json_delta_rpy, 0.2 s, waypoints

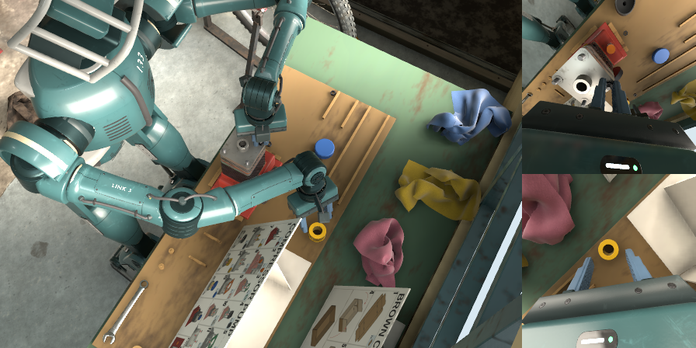R 571 46 87, 22 -14 -97, -52 -86 0, 58. L 383 112 226, 0 0 -100, 80 60 0, 12. Base. Camera 750 -527 1696, -20 35 -91, 87 48 -1

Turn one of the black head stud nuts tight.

{"right": {"position": {"x": 0.0, "y": 0.2, "z": 0.0}}, "left": {"position": {"x": 0.0, "y": -0.2, "z": 1.0}, "rotation": {"roll": 0.0, "pitch": 0.0, "yaw": -1.1}, "grip": 0.00}, "base": {"forward": -0.1, "left": 0.0, "turn_left": 0.0}}
